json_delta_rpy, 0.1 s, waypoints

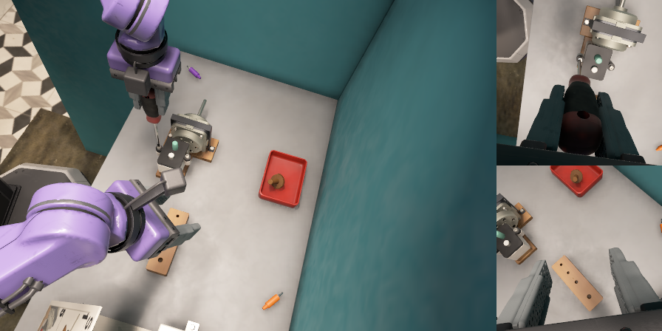R 591 -209 228, 42 41 -81, 70 -72 0, 60. L 521 -15 234, 0 0 -100, 99 -15 0, 32. Camera 640 -404 788, 9 46 -88, 99 6 13

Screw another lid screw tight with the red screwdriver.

{"right": {"position": {"x": -0.4, "y": 0.3, "z": -1.0}}, "left": {"position": {"x": -0.3, "y": 0.4, "z": 0.1}, "rotation": {"roll": 0.0, "pitch": 0.1, "yaw": 22.7}, "grip": 0.00}}
